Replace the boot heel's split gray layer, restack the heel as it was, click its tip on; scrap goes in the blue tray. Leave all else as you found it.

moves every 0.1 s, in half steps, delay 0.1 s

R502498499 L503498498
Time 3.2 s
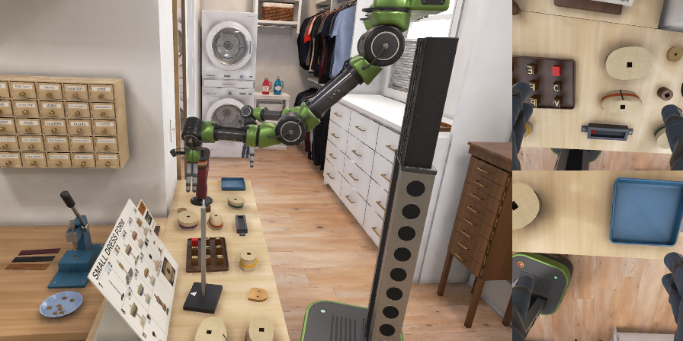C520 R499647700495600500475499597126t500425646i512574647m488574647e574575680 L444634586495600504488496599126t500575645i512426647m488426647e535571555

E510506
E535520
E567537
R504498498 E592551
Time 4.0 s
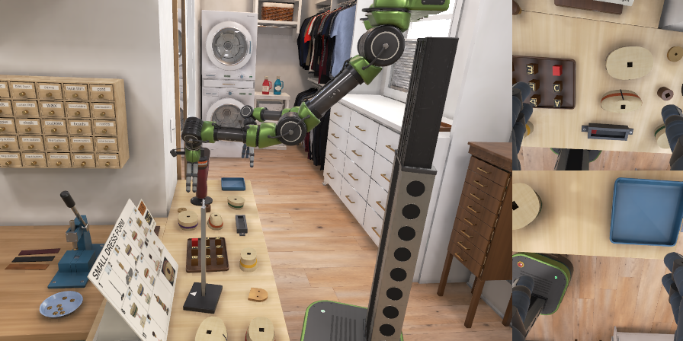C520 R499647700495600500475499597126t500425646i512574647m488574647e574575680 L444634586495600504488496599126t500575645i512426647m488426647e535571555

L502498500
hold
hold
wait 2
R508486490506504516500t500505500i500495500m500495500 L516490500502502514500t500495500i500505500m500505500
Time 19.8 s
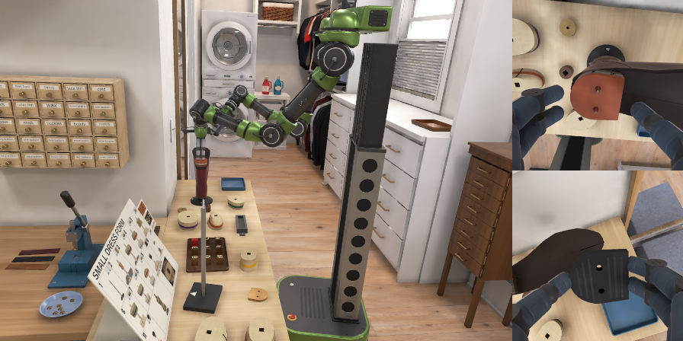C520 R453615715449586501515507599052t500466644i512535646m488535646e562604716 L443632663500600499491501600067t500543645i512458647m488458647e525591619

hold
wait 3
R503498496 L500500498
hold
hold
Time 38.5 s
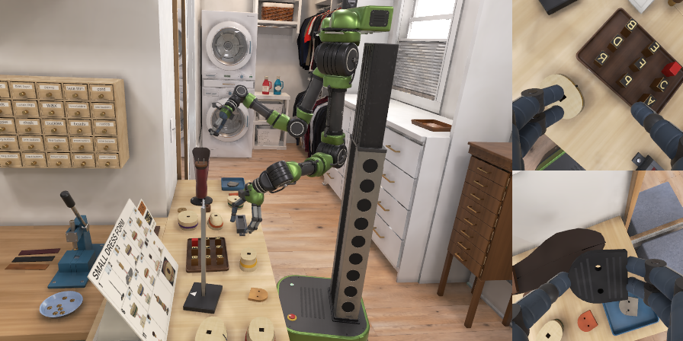C520 R453615714449586501515507599052t500465645i512534646m488534646e561604716 L496658542467592479428490569068t500543645i512458647m488458647e584608608

L556534328510454487500
L551542330514454486500
L544554335523452481500
L537566348530452478500
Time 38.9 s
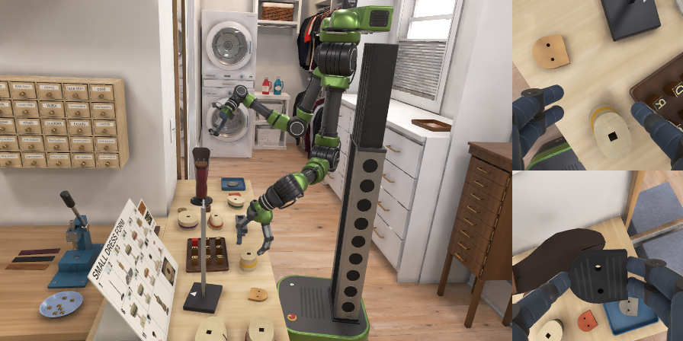C520 R453615714449586501515507599052t500465645i512534646m488534646e561604716 L504664514478595478413491548068t500543645i512458647m488458647e575608596

L528572375534454475500
L524574408534460475500
L518570444527470480500
L514560472518480485500
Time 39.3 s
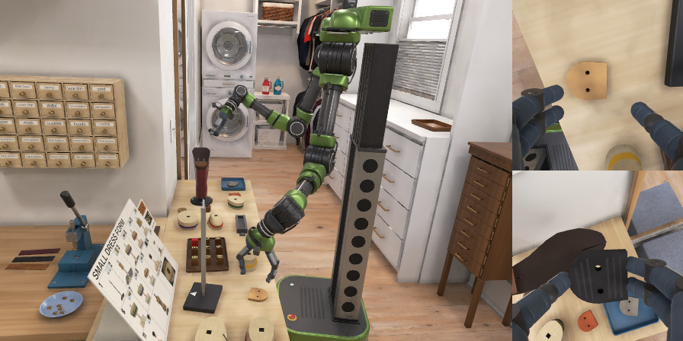C520 R453615714449586502515507599052t500465645i512534646m488534646e561604716 L510678493497600496402498522068t500543645i512458647m488458647e563602569

L510540489
hold
hold
L502500502500500500500
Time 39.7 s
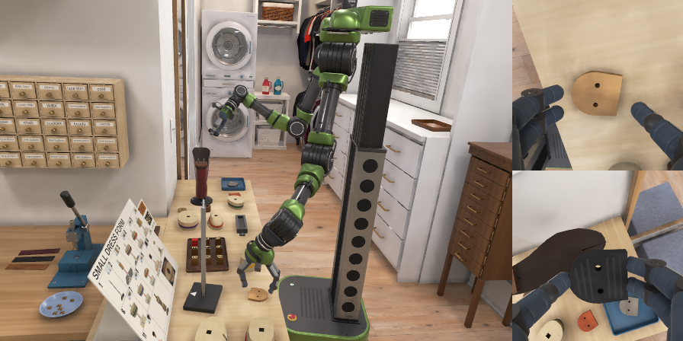C520 R453615714449586502515507599052t500465645i512534646m488534646e561604716 L511684492501600500402501518068t500543645i512458647m488458647e561599564

hold
L502498502
L504506503
L506522501
L506534501
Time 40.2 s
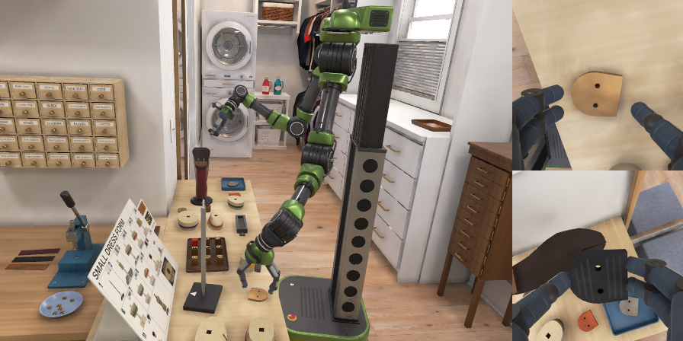C520 R453615714449586502515507599052t500465645i512534646m488534646e561604716 L511684492501600500402501518068t500543645i512458647m488458647e561599564

L506536501
L504528503
hold
L502506502
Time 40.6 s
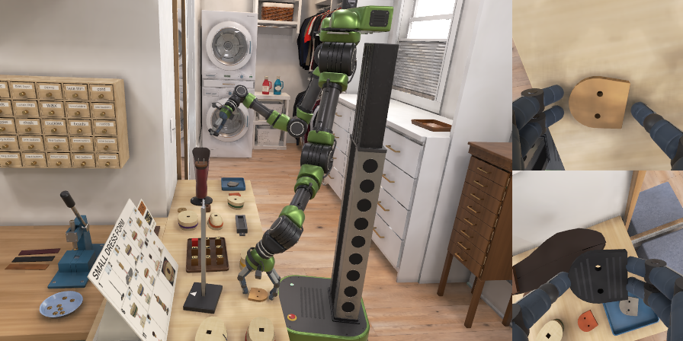C520 R453615714449586502515507599052t500465645i512534646m488534646e561604716 L511690492501600500402501518068t500543645i512458647m488458647e560598561

hold
Lt500491500i500508500m500508500
Lt500488500i500512500m500512500
Lt500488500i500512500m500512500
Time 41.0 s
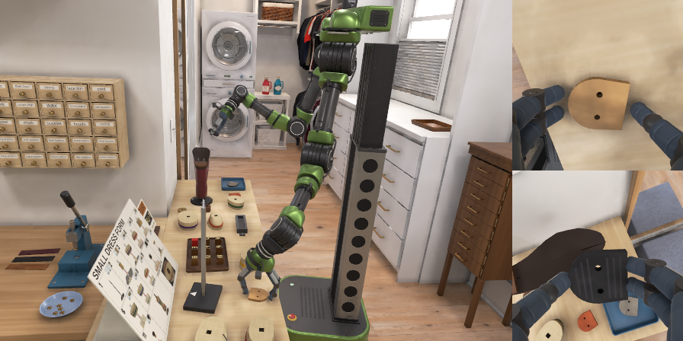C520 R453615714449586502515507599052t500465645i512534646m488534646e561604716 L511690492501600500402501518062t500540645i512461647m488461647e560598561

Lt500498500i500501500m500501500
Lt500496499i500502499m500502499
Lt500492498i500505499m500504499
Lt500491498i500506499m500505499
Lt500491499i500507499m500507499
Lt500491499i500508499
hold
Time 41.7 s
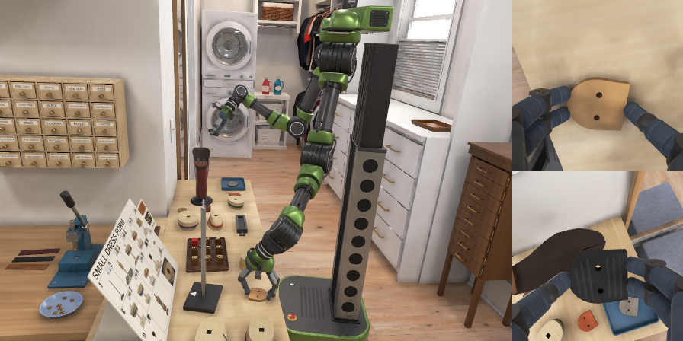C520 R453615714449586502515507599052t500465645i512534646m488534646e561604716 L511690492501600500402501518052t500535645i512466646m488465646e560598561

hold
L501480506495500503500
L500458514489502506500
L493434531480506513500
L486420555471510520500
L478416580466514525500
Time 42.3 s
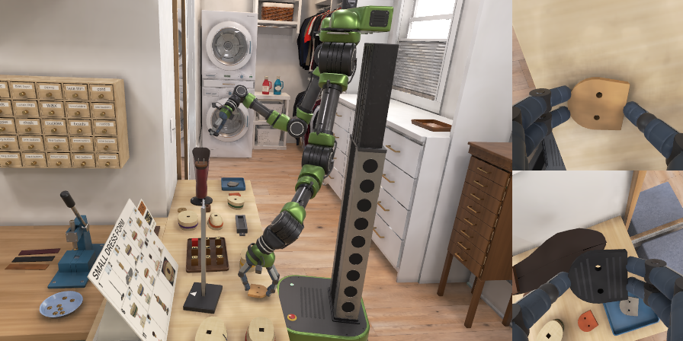C520 R453615714449586502515507599052t500465645i512534646m488534646e561604716 L511685493498600495402499519052t500535645i512466646m488465646e563601568

L472418597463518529500
L466424610465520529500
L461430618470522528500
L458434623476524525500
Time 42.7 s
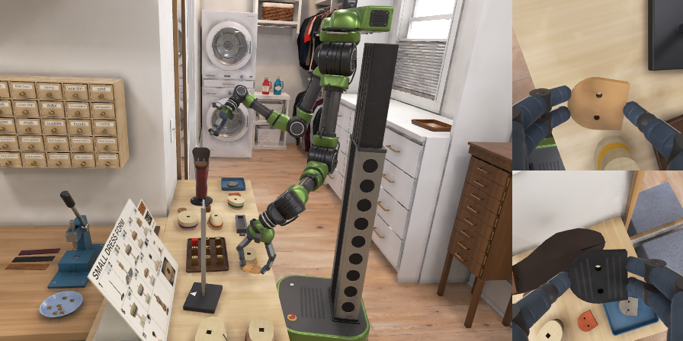C520 R453615714449586502516507599052t500465645i512534646m488534646e561604716 L506673507482596477405489528052t500535645i512466646m488465646e572608590

L455438625483528520500
L455442625490530515500
L455444627497530510500
L455448627501530506500
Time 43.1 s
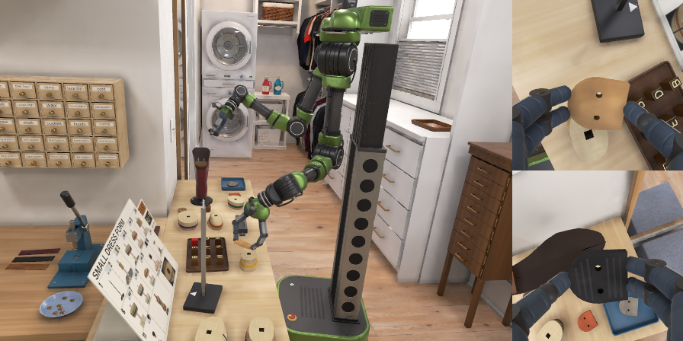C520 R453615714449586502516507599052t500465645i512534646m488534646e561604716 L498662526468590469412483543052t500535645i512466646m488465646e581608606

L453450627504532503500
L453452627504534501500
L451452626504534501500
L453454629504534503500
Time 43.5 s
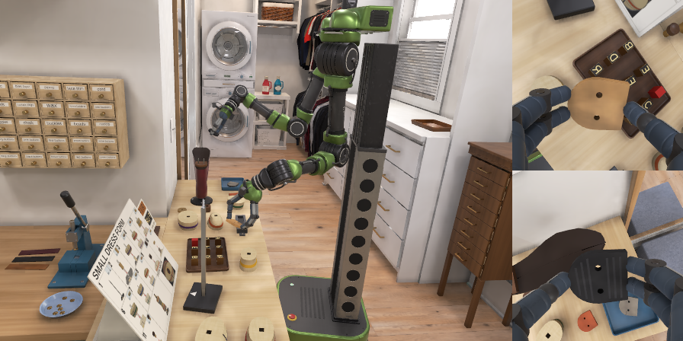C520 R453615714449586502516507599052t500465645i512534646m488534646e561604716 L490654547461589476421481558052t500535645i512466646m488465646e587607611

L451456628504534503500
L451458628504536503500
L451458628504536503500
L451458628504536503500
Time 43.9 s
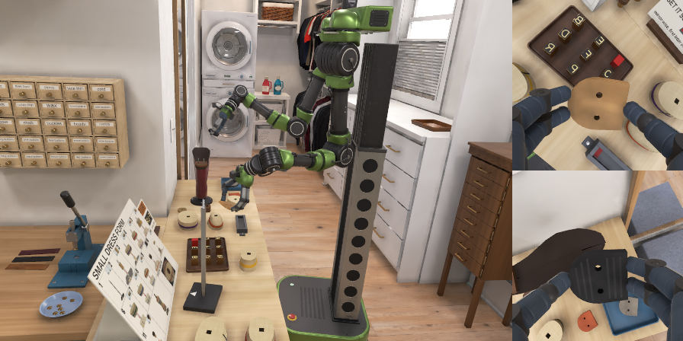C520 R453615714449586502516507599052t500465645i512534646m488534646e561604716 L482647568457589485433480572052t500535645i512466646m488465646e591607609

L449460628504534503500
L449460628504534503500
L449462630502534502500
L449464630502534502500
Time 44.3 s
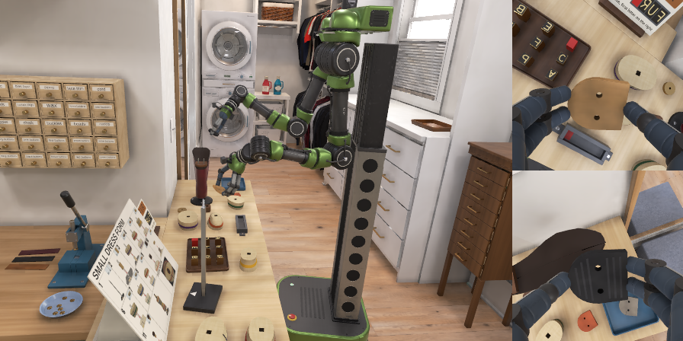C520 R453615714449586502516507599052t500465645i512534646m488534646e561604716 L473640589454589495448478583052t500535645i512466646m488465646e589608605

L449464630502532502500
L449466630504532501500
L449466630502530498500
L447466630501530492500
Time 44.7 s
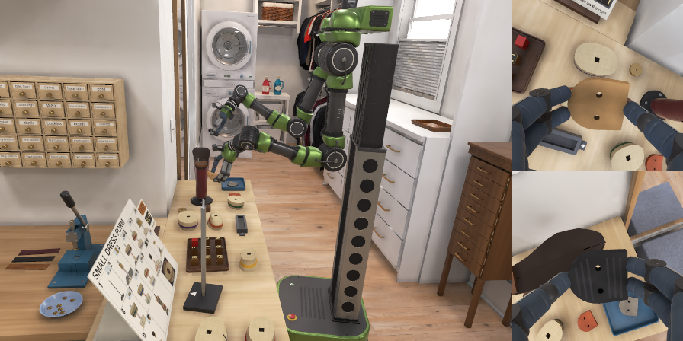C520 R453615714449586502516507599052t500465645i512534646m488534646e561604716 L464635611453588503465478591052t500535645i512466646m488465646e581608601

L446468632498528486500
L444468631496526475500
L444470631491524468500
L445472627489522462500
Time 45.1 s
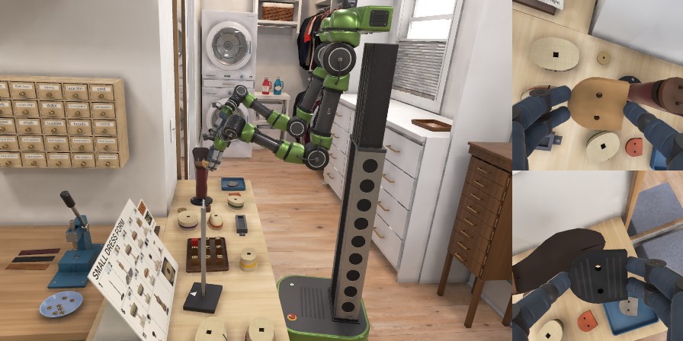C520 R453615714449586502516507599052t500465645i512534646m488534646e561604716 L456630632461592510478481596052t500535645i512466646m488465646e564607602

L450476622486520458500
L453484612484516457500
L459492601484514459500
L469504574487510468500
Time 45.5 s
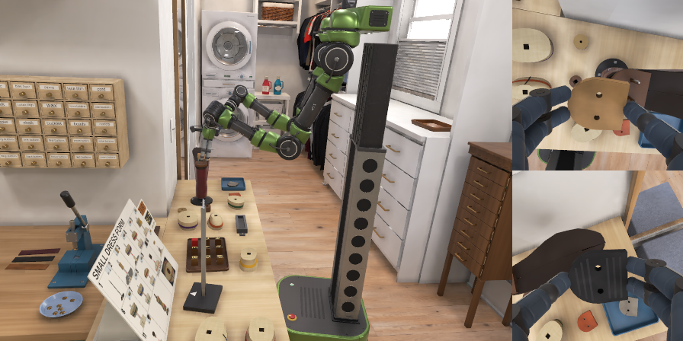C520 R453615714449586502516507599052t500465645i512534646m488534646e561604716 L447627652484599506486492599052t500535645i512466646m488465646e539599611

L481514550491506478500
L493516523496502487500
hold
hold
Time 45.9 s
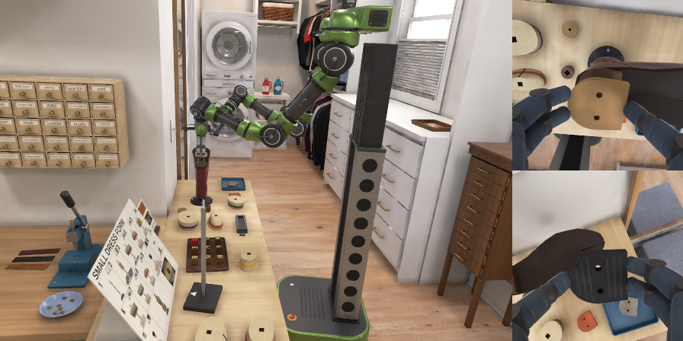C520 R453615715449586501515507599052t500465645i512534646m488534646e561604716 L443629663499600499490501599052t500535645i512466646m488465646e526591618

hold
hold
hold
hold
hold
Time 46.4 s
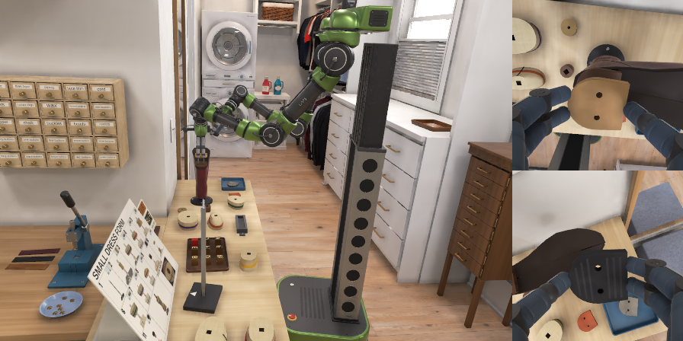C520 R453615714449586501515507599052t500465645i512534646m488534646e561604716 L443629663500600499490501599052t500535645i512466646m488465646e525591618

L502500500
hold
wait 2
L502504498500502500500
L502510498
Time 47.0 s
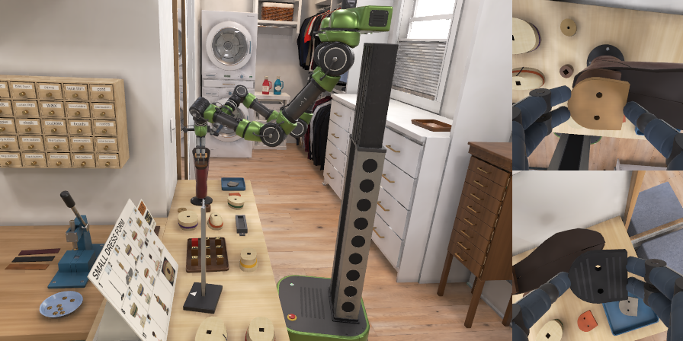C520 R453615714449586501515507599052t500465645i512534646m488534646e561604716 L443630663500600499490501599052t500535645i512466646m488465646e525591618

L502518498
L502522498
L502526498
L502526498
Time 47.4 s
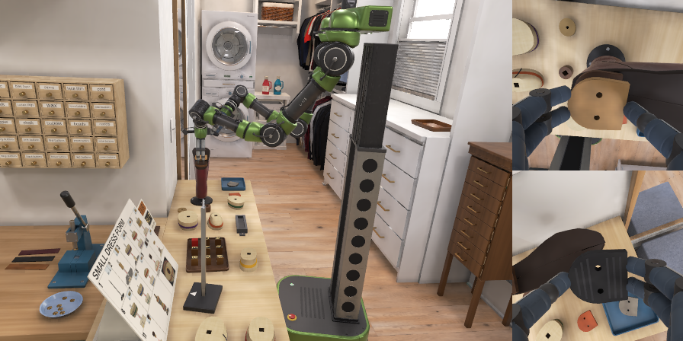C520 R453615714449586501515507599052t500465645i512534646m488534646e561604716 L443633663500600499491501600052t500535645i512466646m488465646e525591618

L502528498
L504526499t500494499i500506499m500505499
L502518498t500498500i500502500m500502500
Lt500501500i500499500m500499500
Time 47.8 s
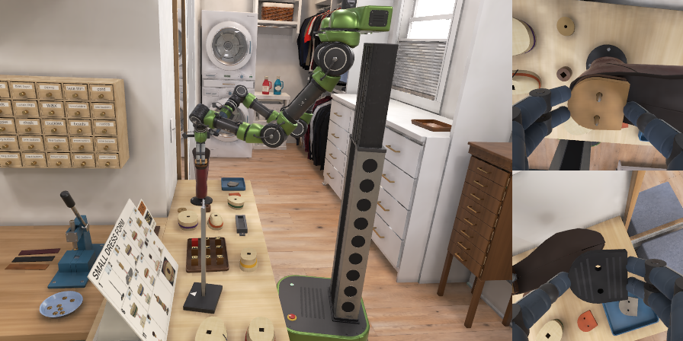C520 R453615714449586501515507599052t500465645i512534646m488534646e561604716 L443637663500600499491501600052t500535645i512466646m488465646e526591618

Lt500502500i500498500m500498500
Lt500503500i500497500m500496500
Lt500504500i500496500m500495500
L504500501t500506500i500494500m500495500
hold
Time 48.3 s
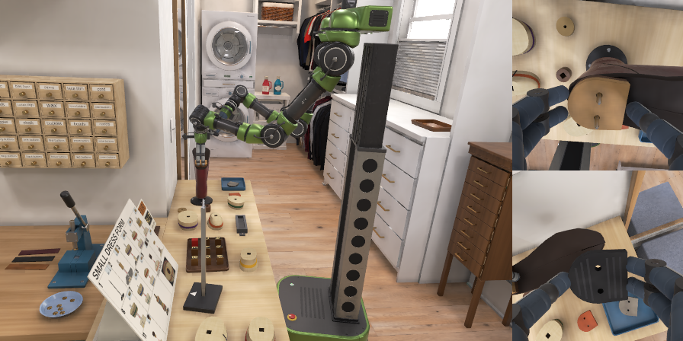C520 R453615714449586501515507599052t500465645i512534646m488534646e561604716 L443638663500600499491501600059t500538645i512463646m488462646e526591618

Li500497500
L502498498
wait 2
L504480499499500504500
L510462501503500507500
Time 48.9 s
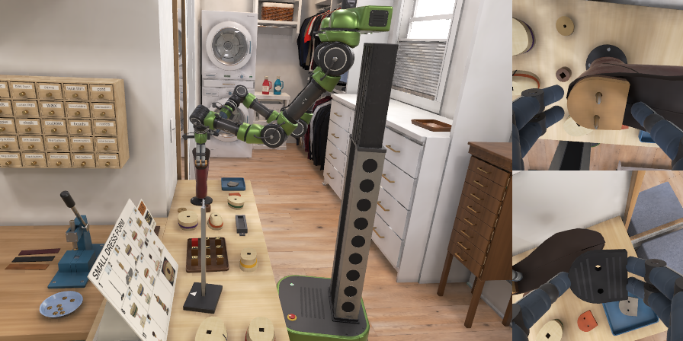C520 R453615714449586501515507599052t500465645i512534646m488534646e561604716 L443638663500600499491501600067t500543645i512458646m488459646e526591618

L537454507508498517500
L568462516514496526500
L599488529521494535500
L614516539525492536500
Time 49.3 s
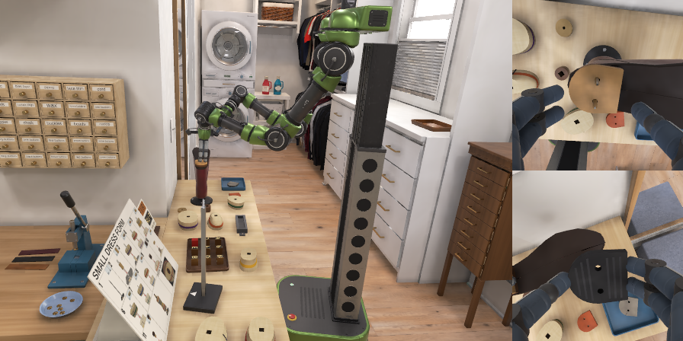C520 R453615714449586501515508599052t500465645i512534646m488534646e561604716 L448632665490599504489495599067t500543645i512458646m488459646e539599615

L616544547526490530500
L608566552525490522500
L595584554520488513500
L585596555516488502500
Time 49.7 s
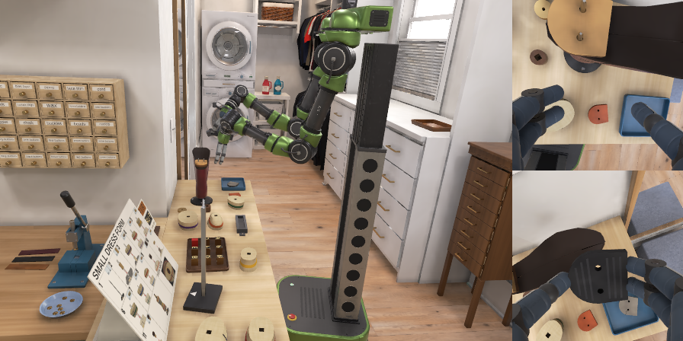C520 R453615714449586501515508599052t500465645i512534646m488534646e561604716 L464637672475596515487481597067t500543645i512458646m488459646e557606610

L573606551509488493500
L563612550500488484500
L554618544491490476500
L543622541482490469500
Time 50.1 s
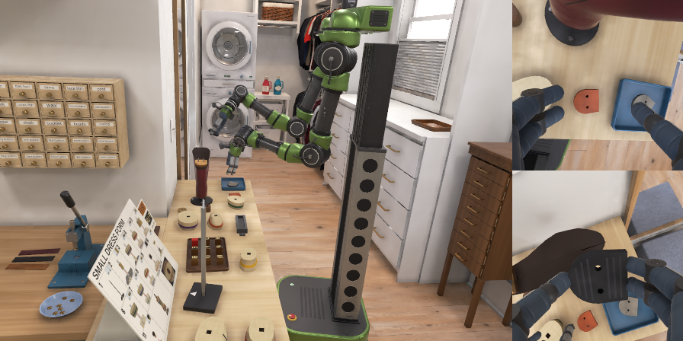C520 R453615714449586502515507599052t500465645i512534646m488534646e561604716 L477654681475595519480476595067t500543645i512458646m488459646e567608607

L532618533477490466500
L521610525474492468500
L512592516477494474500
L507574507483496481500
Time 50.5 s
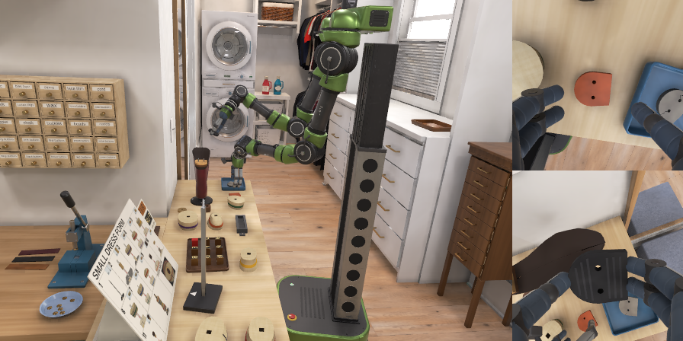C520 R453615714449586502516507599052t500465645i512534646m488534646e561604716 L482674686491599507471491595067t500543645i512458646m488459646e560606614

L504546501490498488500
L504522499
hold
hold
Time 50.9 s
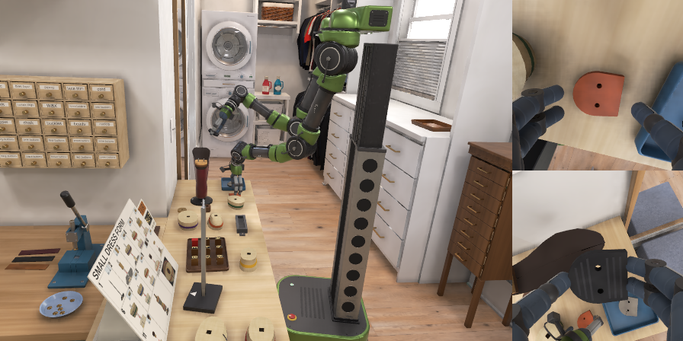C520 R453615715449586501515508599052t500465645i512534646m488534646e561604716 L483684687500600499469501595067t500543645i512458646m488459646e554604619

hold
hold
L500514498
L500528498
L500536498
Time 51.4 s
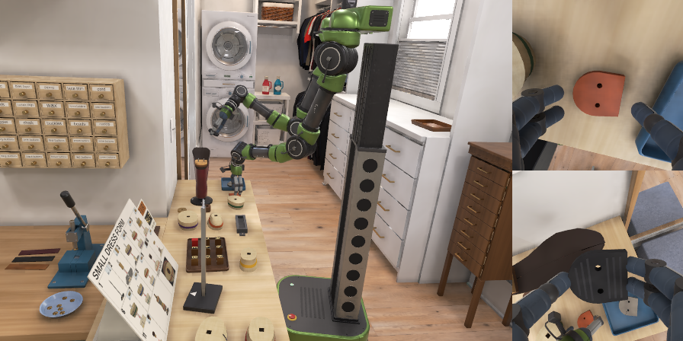C520 R453615714449586501515508599052t500465645i512534646m488534646e561604716 L484684687500600499469501595067t500543645i512458646m488459646e554604619

L500532498
L500522500
hold
hold
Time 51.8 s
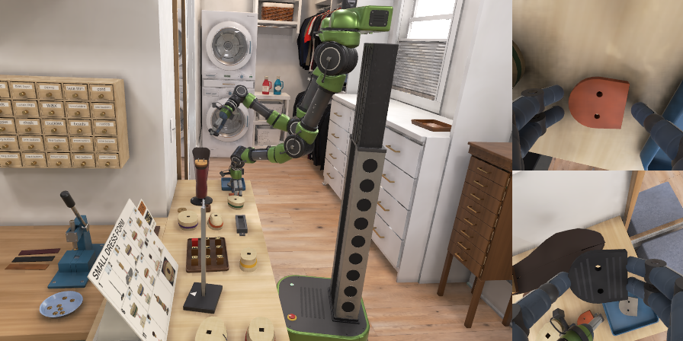C520 R453615714449586501515508599052t500465645i512534646m488534646e561604716 L483690687500600499470501595067t500543645i512458646m488459646e552603621

Lt500496500i500504500m500504500
Lt500488500i500512500m500512500
hold
Lt500499500i500501500m500501500
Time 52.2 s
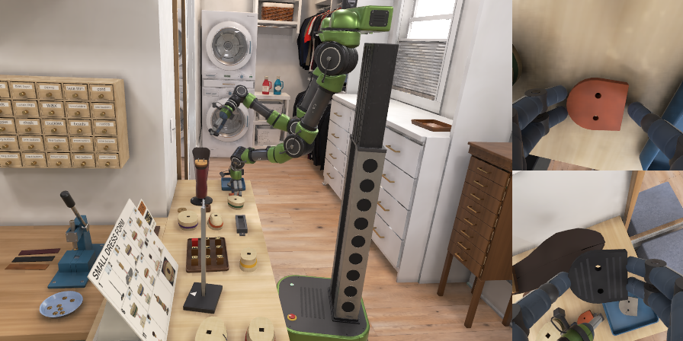C520 R453615714449586501515508599052t500465645i512534646m488534646e561604716 L483690688500600499469501595056t500537645i512464647m488465646e552603621

L505502497t500497500i500501500m500502500
Lt500494499i500503499m500504499
Lt500491499i500505499m500506499
Lt500492499m500506499
Lt500491499i500506499m500508499
Li500507499
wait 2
L503480496504500503500
L503458494507502507500
L501426494514502516500
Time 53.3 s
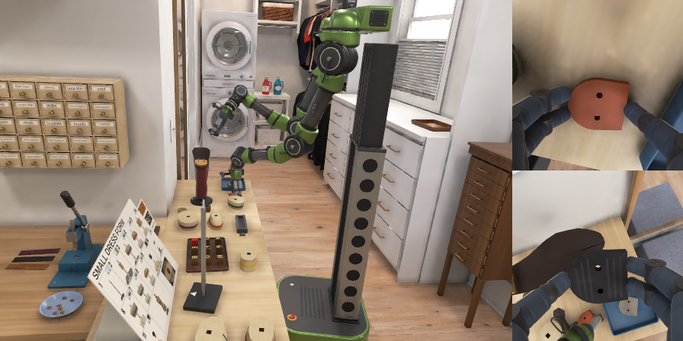C520 R453615714449586501515508599052t500465645i512534646m488534646e561604716 L483690687500600500469500595052t500535645i512466646m488466646e552603621

L499404492519504523500
L494386485524506528500
L487374480524508530500
L479370475522510530500
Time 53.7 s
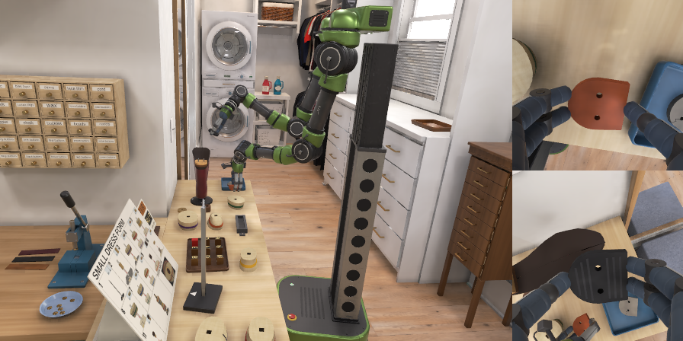C520 R453615714449586501515508599052t500465645i512534646m488534646e561604716 L482674686487599511473486595052t500535645i512466646m488466646e564607611

L472370470516510527500
L463374466511510522500
L455376463504510517500
L445382460497512510500
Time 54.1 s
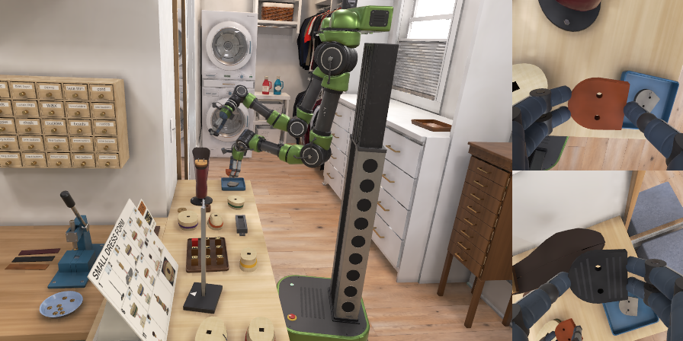C520 R453615714449586501515508599052t500465645i512534646m488534646e561604716 L477653682474594521481474595052t500535645i512466646m488466646e567608607

L436386456490512503500
L426396451483510493500
L415406447480510487500
L405424446477508478500
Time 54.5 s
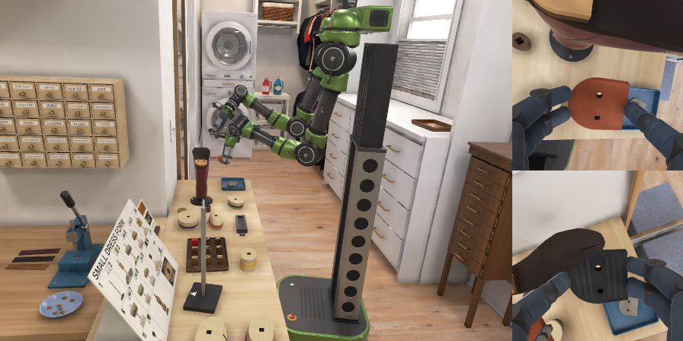C520 R453615714449586501515507599052t500465645i512534646m488534646e561604716 L468637676473595518487478597052t500535645i512466646m488466646e560606610

L397440444476508472500
L398464451476508468500
L407486458478506469500
L434510470483504475500
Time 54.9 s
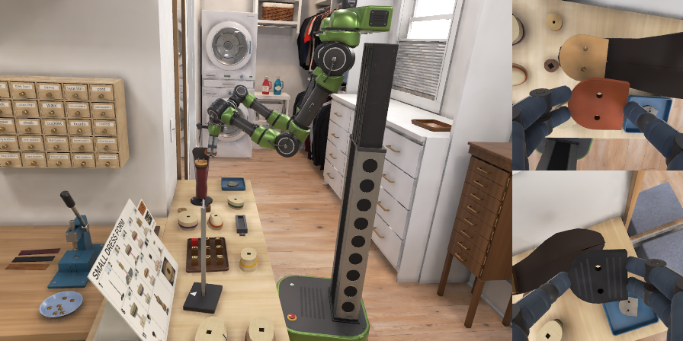C520 R453615714449586502515507599052t500465645i512534646m488534646e561604716 L452627667487599507490492599052t500535645i512466646m488466646e538598616

L460522480490502482500
L483520489
L495510495
hold
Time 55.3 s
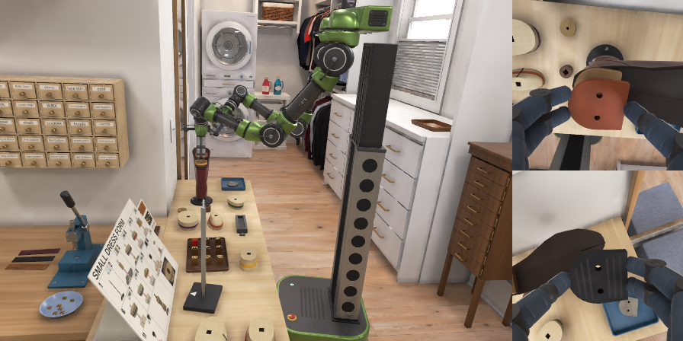C520 R453615714449586502515507599052t500465645i512534646m488534646e561604716 L443629663500600500491500600052t500535645i512466646m488466646e525591618

hold
Rt500541484m500465488
hold
L502502500
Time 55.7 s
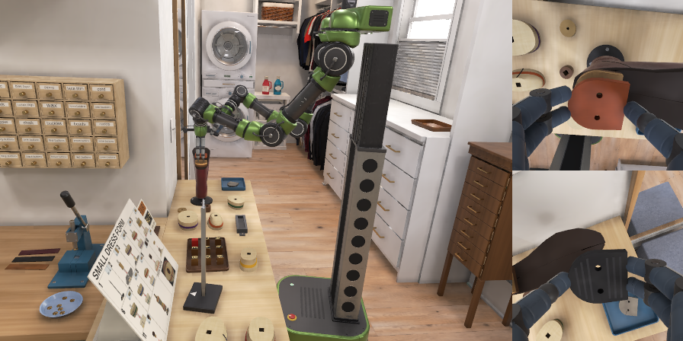C520 R453615714449586501515507599052t500465645i512534646m488534646e561604716 L442630663500600500491500600052t500535645i512466646m488466646e525590618

L504504501
L504510499
L504514499
L502518498
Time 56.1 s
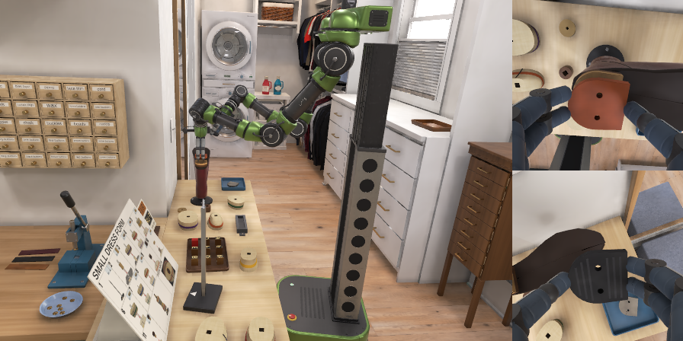C520 R453615714449586501515507599052t500465645i512534646m488534646e561604716 L443631663500600500491500600052t500535645i512466646m488466646e525591618

L502518498
L502518498
L502518498
L502516498t500495500i500503500m500504500
